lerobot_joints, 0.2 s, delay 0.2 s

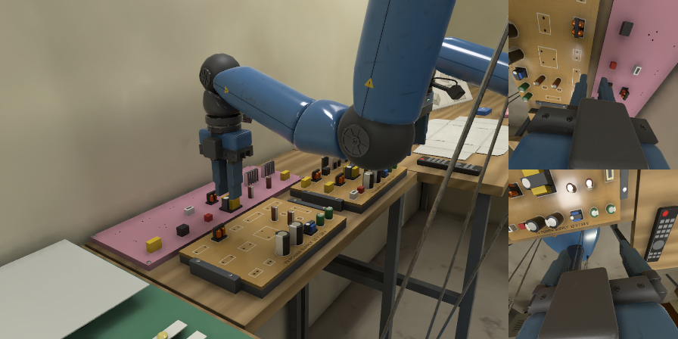R joints 13 -32 137 0 -105 -13, 231 -250 94, 0 0 -100, 0 -100 0, 94. L joints -8 4 103 0 -107 99, 450 161 70, -1 0 -100, 100 0 -1, 25. Torso joints 744. Camera -67 723 382, 59 -74 -34, -79 -61 -4
{"right_j1.pos": 13.0, "right_j2.pos": -32.2, "right_j3.pos": 137.4, "right_j4.pos": 0.0, "right_j5.pos": -105.2, "right_j6.pos": -13.0, "right_grip.pos": 100, "left_j1.pos": -8.4, "left_j2.pos": 3.7, "left_j3.pos": 103.2, "left_j4.pos": 0.0, "left_j5.pos": -107.1, "left_j6.pos": 98.6, "left_grip.pos": 26, "t1.pos": 744.1}

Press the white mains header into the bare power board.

{"right_j1.pos": 13.0, "right_j2.pos": -32.3, "right_j3.pos": 137.5, "right_j4.pos": 0.0, "right_j5.pos": -105.1, "right_j6.pos": -13.0, "right_grip.pos": 100, "left_j1.pos": -4.5, "left_j2.pos": 17.3, "left_j3.pos": 82.1, "left_j4.pos": -0.2, "left_j5.pos": -99.4, "left_j6.pos": 94.6, "left_grip.pos": 26, "t1.pos": 744.1}
